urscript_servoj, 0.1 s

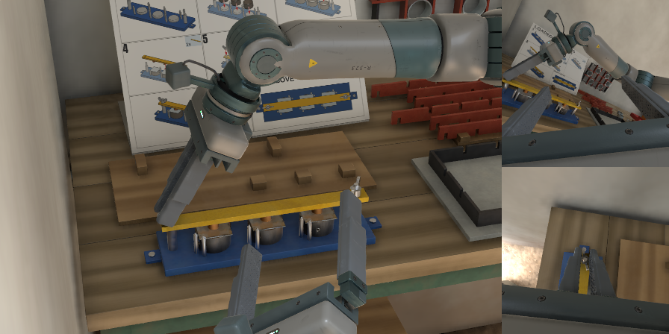R joints 70 -1 -76 70 -115 66 1, 694 210 77, 21 45 -87, 91 -40 2, 15. L joints -19 2 25 139 -87 60 -17, 436 195 190, 72 -67 14, -58 -49 64, 128. Torso joints 703. Base. Camera -111 658 740, 68 -50 -54, -60 -80 -1
servoj([1.2246, -0.0099, -1.3202, 1.2226, -2.0080, 1.1569, 0.0098]) # right
rq_move(226) # right
servoj([-0.3310, 0.0435, 0.4438, 2.4223, -1.5247, 1.0551, -0.3037]) # left
rq_move(0) # left
set_torso([0.703])
set_base([0.000, 0.000, 0.0000])

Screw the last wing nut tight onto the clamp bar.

servoj([1.2169, -0.0172, -1.3320, 1.2722, -2.1299, 1.1875, 0.2868]) # right
rq_move(241) # right
set_base([0.000, 0.000, 0.0006])
